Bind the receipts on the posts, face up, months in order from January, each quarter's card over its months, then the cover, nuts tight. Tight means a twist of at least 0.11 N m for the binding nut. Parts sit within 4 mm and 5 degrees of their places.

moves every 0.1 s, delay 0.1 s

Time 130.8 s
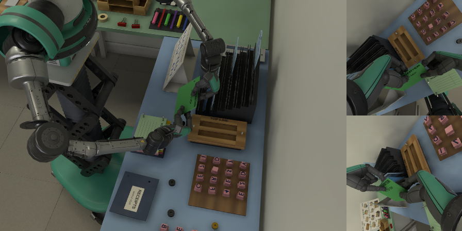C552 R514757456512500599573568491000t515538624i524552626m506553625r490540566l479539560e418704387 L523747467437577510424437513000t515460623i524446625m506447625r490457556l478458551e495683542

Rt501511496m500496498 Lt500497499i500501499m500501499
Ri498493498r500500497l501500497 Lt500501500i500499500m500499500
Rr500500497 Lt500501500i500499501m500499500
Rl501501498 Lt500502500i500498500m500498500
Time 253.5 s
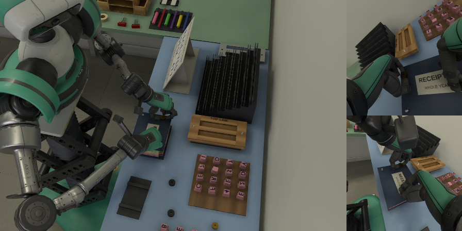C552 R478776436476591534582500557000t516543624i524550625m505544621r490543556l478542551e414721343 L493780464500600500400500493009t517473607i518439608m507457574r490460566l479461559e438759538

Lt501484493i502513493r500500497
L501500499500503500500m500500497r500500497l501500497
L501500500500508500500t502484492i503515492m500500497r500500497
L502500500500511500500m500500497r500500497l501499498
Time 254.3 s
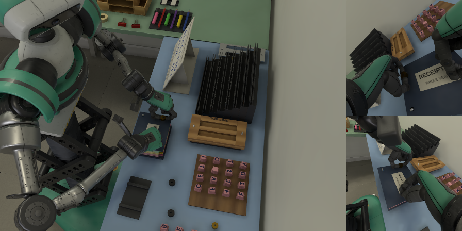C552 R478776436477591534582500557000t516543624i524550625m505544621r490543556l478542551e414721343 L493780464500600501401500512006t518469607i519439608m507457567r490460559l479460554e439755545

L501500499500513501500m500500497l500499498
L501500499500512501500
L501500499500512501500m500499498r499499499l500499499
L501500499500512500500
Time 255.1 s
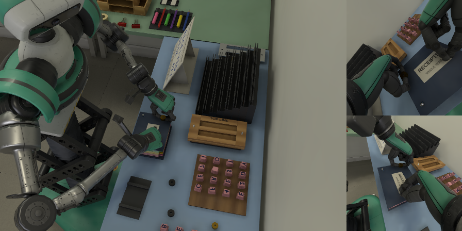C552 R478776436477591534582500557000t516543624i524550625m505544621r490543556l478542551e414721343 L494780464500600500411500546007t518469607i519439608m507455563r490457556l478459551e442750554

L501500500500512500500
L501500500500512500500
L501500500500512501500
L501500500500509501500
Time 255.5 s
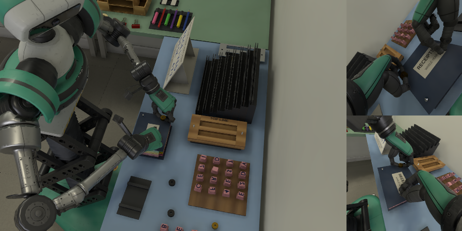C552 R478776436477591534582500557000t516543624i524550625m505544621r490543556l478542551e414721343 L494780464501600500420501560007t518469607i519439608m507455563r490457556l478459551e443747557

hold
hold
hold
hold
hold
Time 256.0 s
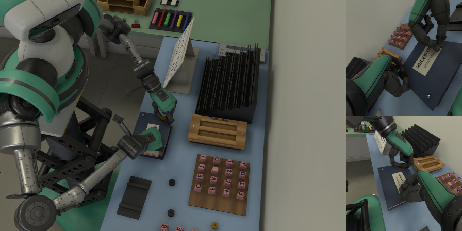C552 R478776436477591534582500557000t516543624i524550625m505544621r490543556l478542551e414721343 L494780464501600500424501565007t518469607i519439608m507455563r490457556l478459551e443746558

L501501501
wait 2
Lt500490495i501510495
Lt500498499i500503499
Lt500501500i500499500
Lt500502500
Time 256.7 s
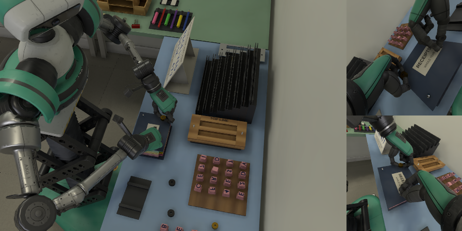C552 R478776436477591534582500557000t516543624i524550625m505544621r490543556l478542551e414721343 L494780464500600500424500565008t519470607i518438608m507455563r490457556l478459551e443746558

Lt500503500i501498500
Lt499503501i500498500
Lt499505501i499494500m500501503r500501502l500501502
Lt499505501m500501507r500503503l501503503
Lt498505500i499497500m500502507r500501505l500502505
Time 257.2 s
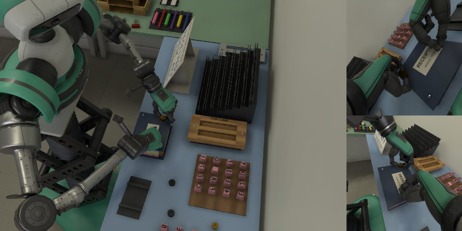C552 R478776436476591534582500557000t516543624i524550625m505544621r490543556l478542551e414721343 L494780464500600500424500565014t518473607i518433608m507456565r490458557l478459552e443746558

Lm500500506r500501503
Lm500500504r500500502l500500502
L500500500500498500500t499500500m500500504r500501506l501500504
L500500500500490500500t500497499i500503499m500500502r500500505l501500503
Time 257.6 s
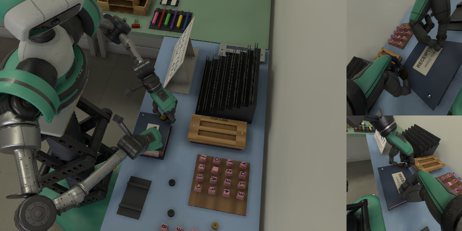C552 R478776436476591534582500557000t516543624i524550625m505544621r490543556l478542551e414721343 L494780464500600500424500565017t516477606i517432608m507456573r490459561l478461556e443746558

L500500500500473500500t501494498i501506498m500500498r500500501l501499500
L500500500500457500500t501493498i501507497r500500497l501500497
L499500500500448500500t501500501i500497501m500500501r500500501l500500501e490529454
L499500499500453500500l500500502
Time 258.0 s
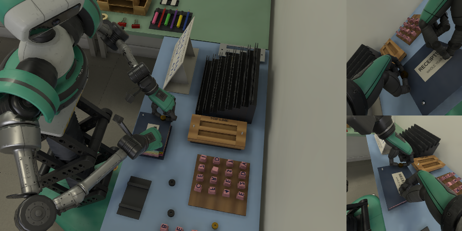C552 R478776436476591534582500557000t516543624i524550625m505544621r490543556l478542551e414721343 L494780465500600500404500527009t517471605i518437606m507457572r490460563l479461557e439755546

L500499499501471499500t500503502i499494502l500500502
Li499497501
R498506499 Lt500501500
hold
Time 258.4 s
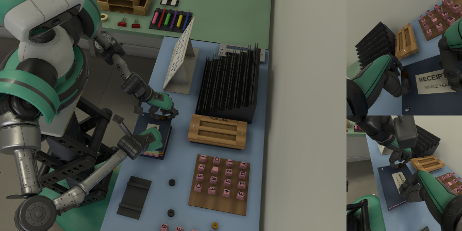C552 R478776436476591534582500557000t516543624i524550625m505544621r490543556l478542551e414721343 L493780465500600500400500492015t517474607i517431608m507457574r490460566l479461559e438758538

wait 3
Li500500501
L500501499
hold
hold
L501501498t500499500i500501500
L501501498500504501500t500495500i500505500
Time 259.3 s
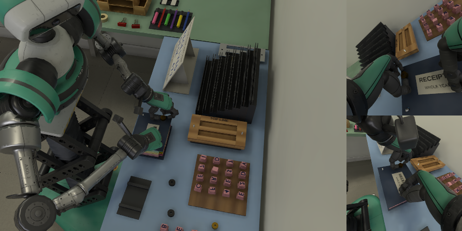C552 R478776436477591534582500557000t516543624i524550625m505544621r490543556l478542551e414721343 L493780465501600501400501492015t517474606i517432608m507457574r490460566l479461559e438758538

L501501498500525501500
L502501499500548501500i500505500
L502501500500560500500t500501499i500500499e515465556
L502501501500562500500t500498498i501502498m500500498r500500498l500500499
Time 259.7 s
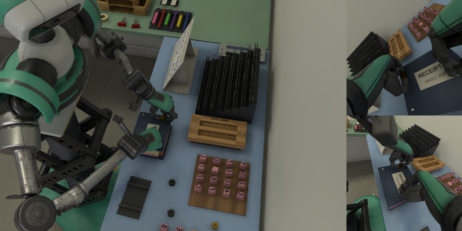C552 R478776436477591534582500557000t516543624i524550625m505545621r490543556l478542551e414721343 L493780464500600501407499536009t518471607i518437607m507457574r490460566l479461559e442751552

L502501500500561501500t500495498i501504498m500500497r500500497l501500497
L503500499499560501500t500494498i501505498r500500498l501500498
L503500499499560501500t499496499i500503499
L504500500499558501500t498500500i500499500m500500501r500500501l500500501
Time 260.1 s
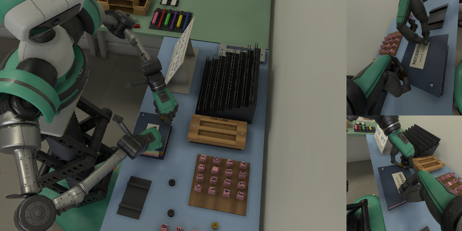C552 R478776436477591534582500557000t516543623i524550625m505544621r490543556l478542551e414721343 L493780464500600502467498594008t520470606i518438606m507457571r490460563l479461557e453737561

L505499499498541501500t497503501i499495501m499500503r500500502l500500502
L504500499498517501500t497504501
L501501500499485500500r500500502
L500501501500459500500t499502501i500499501l500500501e479506513
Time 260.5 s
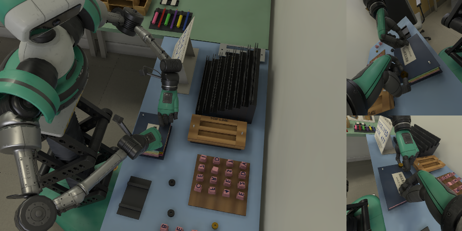C552 R478776436476591534582500557000t516543624i524550625m505544621r490543556l478542551e414721343 L494780463500600500510500599012t518473606i517433607m506457574r490460565l479461559e457736560

L499500501500445500500t499502501
L499500500500441500500
L500500500499439499500i499499501
L500501500499437499500i499500501
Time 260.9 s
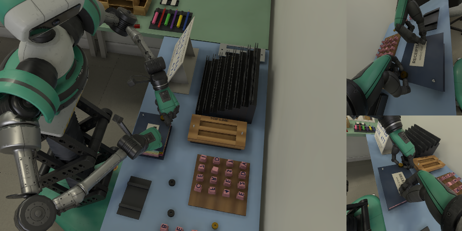C552 R478776436476591534582500557000t516543624i524550625m505544621r490543556l478542551e414721343 L494780464499600501439499579014t516474606i518433608m506457574r490460566l479461560e447743560

L500501500500436499500t501495500i500505500
L500500500501436500500
L500500500501452499500
L500500500501476499500t501499499i500500499r500500499
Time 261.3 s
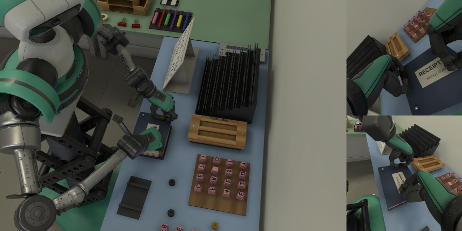C552 R478776436477591534582500557000t516543623i524550625m505544621r490543556l478542551e414721343 L493780464499600499400499504009t517472607i518437608m506457574r490460566l479461560e440757541

L501501500501508500500t501497498i501503498m500500497r500500497l500500498
L502501500501538500500t501494497i501505497l501500497
L502500500501557500500m501500497r500500497
L502500500500562500500t500493497i501507498m501500497r500500497l501499497e518460551
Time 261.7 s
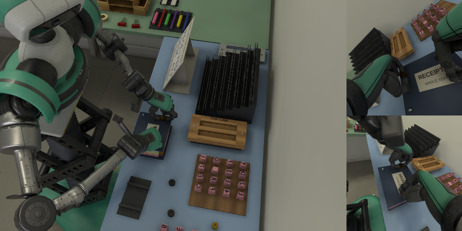C552 R478776436477591534582500557000t516543623i524550625m505544621r490543556l478542551e414721343 L493780464500600501404499527007t519470606i518438606m506457571r490460564l479461557e442752551

R499507499 L502500500500562500500t498493498m500500497
L503500501499561501500m500500497r500500497l500500498
L504500501499560501500t498497499i501503499m500500499r500500499
L505500502499559501500t499501499i500500499m500500502r500500501l500500501
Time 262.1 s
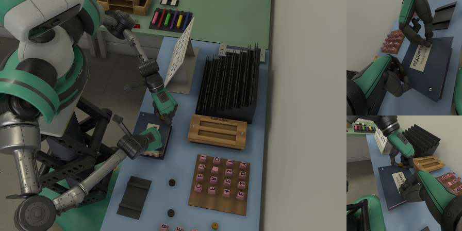C552 R478776436477591534582500557000t516543623i524550625m505545621r490543556l478542551e414721343 L493780463500600502459498591006t521469606i518439607m506457568r491460560l479461555e452737562

L505500501499549500500t499502499i500499499
L504500500498528501500t498503500i499498500
L502500500499499501500t498503501i500498500
L500500500500469501500i500498500e484504510
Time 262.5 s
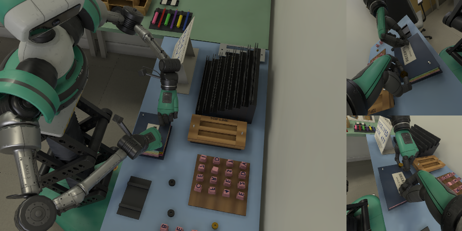C552 R478776436476591534582500557000t516543624i524550625m505544621r490543556l478542551e414721343 L494780463500600500512500599009t521471605i518437607m506457570r491460562l479460556e458735560

L499500500500449500500t499502500e470517508
L499500500499440500500t500502500
L499500500499437499500e468533486
L501500500500437499500
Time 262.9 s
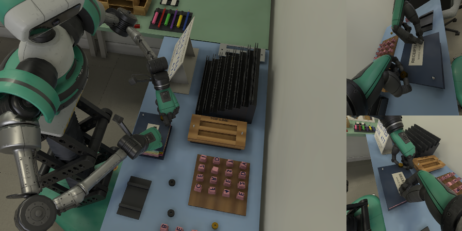C552 R478776436477591534582500557000t516543623i524550625m505544621r490543556l478542551e414721343 L494780464499600500444499583012t520473605i518435607m506457570r491460562l479460556e446743560

L501500500500436499500
L500500500500436499500
L499499500501446499500
L499499500501469499500t500499500i500499500m500500501r500500501l500500501
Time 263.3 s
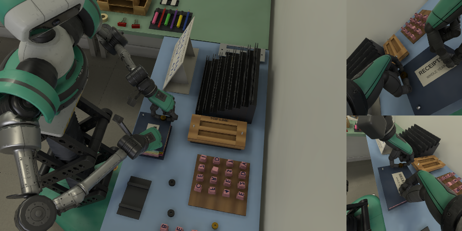C552 R478776436476591534582500557000t516543623i524550625m505544621r490543556l478542551e414721343 L494780464499600499400499510013t520474605i518435606m506457570r491460562l479460556e438758541

L500500500501489500500t499499500i499499500m500500502r500500502
R499506499 L501501500501498500500t498500501i499498501m500500503l500500502
Lt498500501r500500502
Lm500500502r499500502l500500502
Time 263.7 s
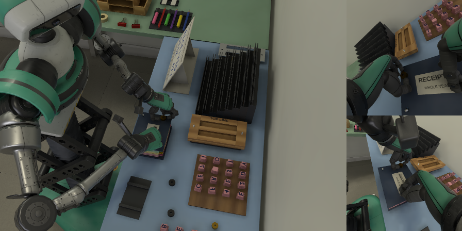C552 R478776436476591534582500557000t516543623i524550625m505544621r490543556l478542551e414721343 L493780464500600500400500492013t519473606i517434607m506457572r491460564l479460557e437759537

hold
Lr500500501
Lt499495500i500504501r500500501
hold
Lt500498500i501505500
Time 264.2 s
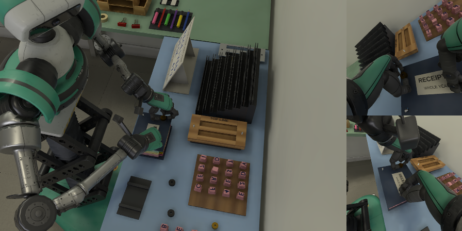C552 R478776436476591534582500557000t516543623i524550625m505544621r490543556l478542551e414721343 L493780464500600500400500492010t517472607i518435608m506457574r490460566l478460559e437759537

Lt500501499i501505500
Li500505500
Lt500498499i500501499
Lt501491497i501505497m500500498r500500498l500500499
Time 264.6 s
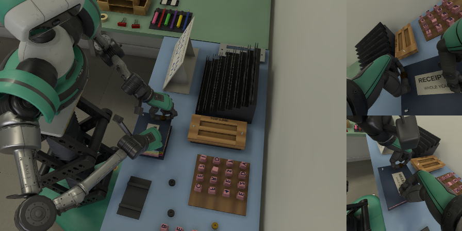C552 R478776436476591534582500557000t516543623i524550625m505544621r490543556l478542551e414721343 L494780464500600500400500492009t517473606i518440608m506457574r490460566l478460559e438759537

Lt501486494i502510494m500500497r500500497l501500497
L501500500500502500500t502485493i503513493m500500497r500500497
L501500500500506500500t502484493i503515492m500500497r500500497l501499498
L501500499500510500500m500500497r500500497l500500498
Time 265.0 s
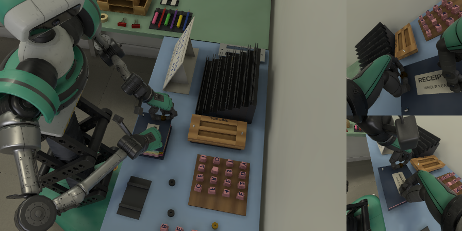C552 R478776436477591534582500557000t516543623i524550625m505544621r490543556l478542551e414721343 L493780464500600500400500494007t518470606i520439608m506457571r490460563l479460556e437759539

L502500499500512500500m500500497l500500498
L501501499500513501500m500500497r500500497l500500498
L501501499501513501500e505492514
R499507499 L501501499501511500500t501484492i498515491m500500497r500499497l500499498
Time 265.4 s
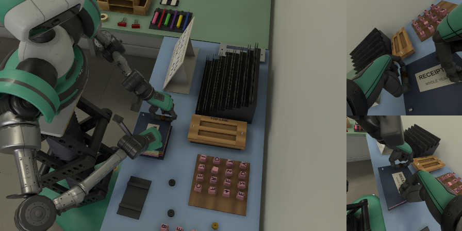C552 R478776436477591534582500557000t516543623i524550625m505544621r490543556l478542551e414721343 L493780464500600500401500511006t519470607i523439608m507457567r490460559l479460554e439756543

L501501500500508500500
L502501501500506500500
L502501502500504500500m500499498r500499499l500499498
L501501501500504500500
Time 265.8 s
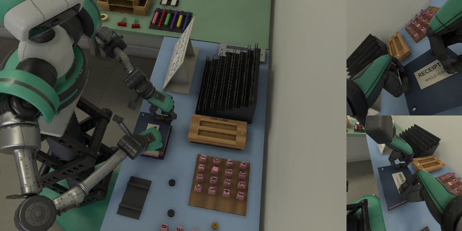C552 R478776436477591534582500557000t516543623i524550625m505544621r490543556l478542551e414721343 L493780464500600500402500522006t518469607i518439608m507457564r490459557l478459552e439755546

L501501501500504501500
L501501501500505501500t501485492m500499500r499499499
L501501501500508500500
L501500501500511500500
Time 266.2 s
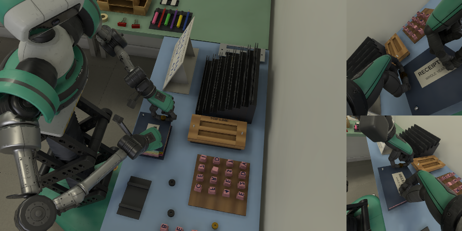C552 R478776436476591534582500557000t516543623i524550625m505544621r490543556l478542551e414721343 L494780464500600500404500529007t520469607i518439608m507455563r490458556l478458551e440754548

L501500501500512501500
L501500501500512501500
L501500500500512501500
R498506499 L501500500500512500500
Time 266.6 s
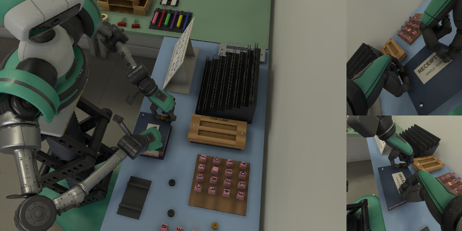C552 R478776436476591534582500557000t516543623i524550625m505544621r490543556l478542551e414721343 L494780464500600500410500544007t522469607i518439608m506455563r490458556l478458551e441751552

L501500500500513500500t497485492r500499500
L501500501500513501500
L501500501500512501500
L502500501500510500500
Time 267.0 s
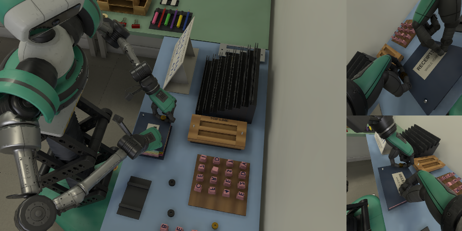C552 R478776436477591534582500557000t516543623i524550625m505544621r490543556l478542551e414721343 L494780464500600500419500559006t523468607i518439608m506455563r490457556l478458551e443748556

L502500501500506500500t495486493
hold
hold
hold
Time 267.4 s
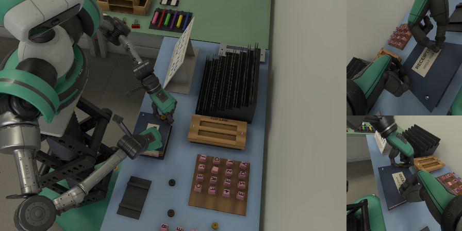C552 R478776436477591534582500557000t516543623i524550625m505544621r490543556l478542551e414721343 L493780463500600500424500565005t521468607i518440608m506455563r490457556l478458551e443747557

L501500500
hold
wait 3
L501500500
hold
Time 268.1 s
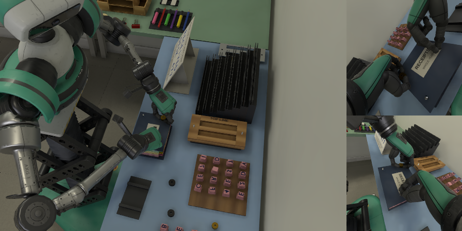C552 R478776436477591534582500557000t516543623i524550625m505544621r490543556l478542551e414721343 L493780463500600500424500565005t520468607i518440608m506455563r490457556l478458551e443747556

Ri498493497
hold
Lt498489494i503513492
Lt498495497i501506496
Lt500501500i498500500
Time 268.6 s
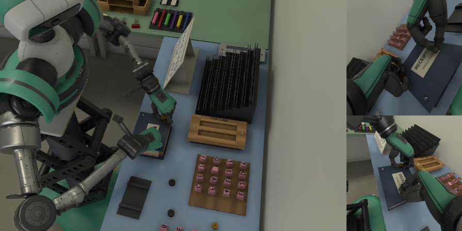C552 R478776436477591534582500557000t516543623i524550625m505544621r490543556l478542551e414721343 L492780462500600500424500565003t518467606i521443606m506455563r490457556l478458551e443747556

Li497496501
Ri498492497 Lt502503500i499496501
Lt500503501i499496501
Lt499504500i499496500
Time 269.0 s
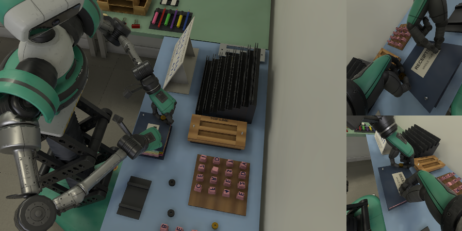C552 R478776436476591534582500557000t516543623i524550625m505544621r490543556l478542551e414721343 L493780463500600500424500565008t520470607i518438608m506455563r490457556l478458551e443747556

R499506498 Lt498506501i499494500m500501505r500502503l501502504
Lt497506501m500500506r500502506l500501503
Lt497505500m500500506r500500505l501502505
Lt497503499m500500506r500500502l500501503
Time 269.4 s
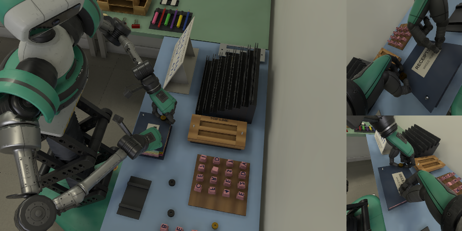C552 R478776436476591534582500557000t516543623i524550625m505544621r490543556l478542551e414721343 L493780463500600500424500565017t517476607i517432608m506455569r490459561l478460554e443747556

L501500501500499500500m500501505r500500502
L503500503500496500500m500501504r500501505l500500504
L503500503500482500500t501500500i500501500r500501504
L501500501500464500500t501495499i500504498m500500499r500500501l501500501
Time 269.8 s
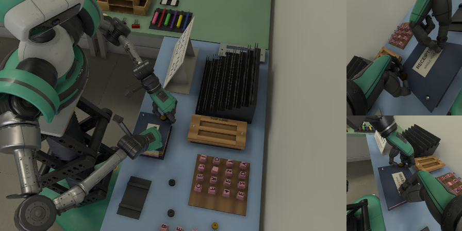C552 R478776436476591534582500557000t516543623i524550625m505544621r490543556l478542551e414721343 L494780464500600500418500557018t516478606i517432608m507457574r490460566l478461559e442748555

L499501500500451500500t501491498i501508497m500500497r500500497l501500497
L499500499500448500500t501491498i501508497m500500497
L499500499500461500500t500501501i499496502m500500502r500500502l500500502
L500499499t501503502i499492503m500500502r500500502l500500502
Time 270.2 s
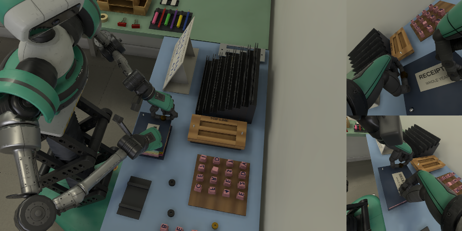C552 R478776436476591534582500557000t516543623i524550625m505544621r490543556l478542551e414721343 L493780464500600499400500496009t516472605i518438606m507457572r490460564l479461557e437759538

L500500499501495500500t501504502i499493502m500500502r500500502
Lt501502501r500500501l500500501
Lt500500499
Lt500499499
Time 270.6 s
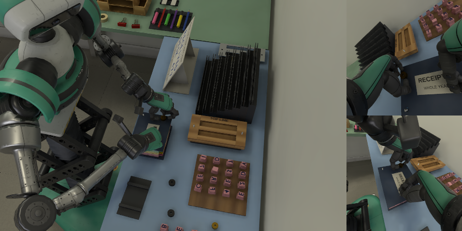C552 R478776436476591534582500557000t516543623i524550625m505544621r490543556l478542551e414721343 L493780464500600500400500492015t517474606i517432608m507457574r490460566l478461560e437759537

L501500500i500501500
Lt500498500i500502500
Lt500496499i501504499m500500498r500500498l501500498
Lt500493498i501507497m500500497r500500497
Lt501488496i502511495m500500497r500500497l501500497
Lt501486495i502511495m500500497r500500497
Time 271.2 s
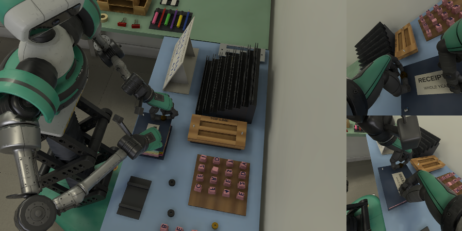C552 R478776436477591534582500557000t516543623i524550625m505544621r490543556l478542551e414721343 L493780464500600500400500492008t517470605i518438606m507457571r490460564l479461557e437759537

L501500500m500500497r500500497l501500498
L501500500500502500500t502485494i502512495m500500497r500500497l501499498
R499507498 L502501500500506500500m500500497r500500497l500500498e504496508
L502501500500510500500i502513494m500500497l500500498
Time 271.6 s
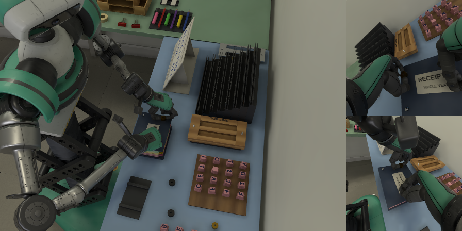C552 R478776436477591534582500557000t516543623i524550625m505544621r490543556l478542551e414721343 L493779464500600500400500496007t518469606i518437607m507457567r490460560l479460554e437759538

L502501499500512500500t501486493m500500497r500499497l500500498
L502501499500512500500
L502501499500512500500m500499498r500499498l500499498
L502501499500512500500
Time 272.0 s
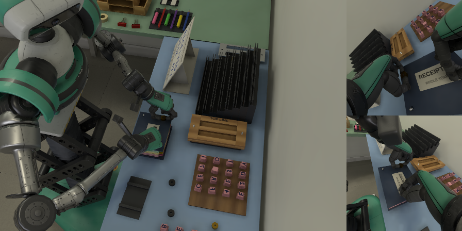C552 R478776436477591534582500557000t516543623i524550625m505544621r490543556l478542551e414721343 L493779464500600500401500513007t519469606i518438607m507456564r490459557l479460552e438756543

L502501499500512500500
L502501499500512500500m500499499r499499499l500499499
L502501499500509500500
L502501499500506500500
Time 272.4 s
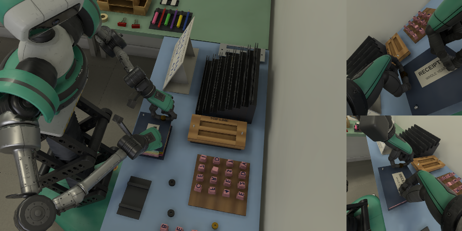C552 R478776436477591534582500557000t516543623i524550625m505544621r490543556l478542551e414721343 L493779464500600500404500527007t520469606i518438607m507455563r490458556l478459551e439754547

L502501499500505500500
L502501499500505500500
L502501499500505500500
L502501499500504500500
